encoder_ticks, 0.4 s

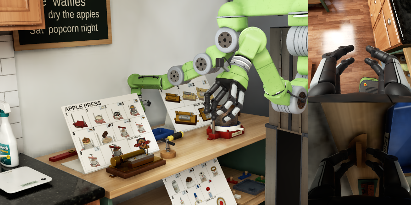R joints 73 50 6 30 33 -105 -135, 258 -762 38, 0 1 -100, -10 99 1, 30, tips 18 -23 146, 18 23 146, -18 23 147, -18 -23 147. L joints 12 -17 84 73 49 -127 130, 574 283 336, 62 7 -78, 9 -100 -2, 27, tips 18 22 146, 18 -21 146, -18 -21 146, -18 21 147. Torso joints 810. Base. Camera 1314 1173 592, -51 -84 -19, -85 52 -4
2874,2618,2119,2393,2426,852,509,30,18,-23,146,18,23,146,-18,23,147,-18,-23,147,2182,1856,3002,2879,2601,603,3529,27,18,22,146,18,-21,146,-18,-21,146,-18,21,147,810,0,0,2048

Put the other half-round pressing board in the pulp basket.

2874,2629,2099,2382,2412,881,495,30,18,-23,146,18,23,146,-18,23,147,-18,-23,147,2182,1856,3002,2879,2601,603,3529,26,18,22,146,18,-21,147,-18,-22,147,-18,22,147,810,0,0,2048
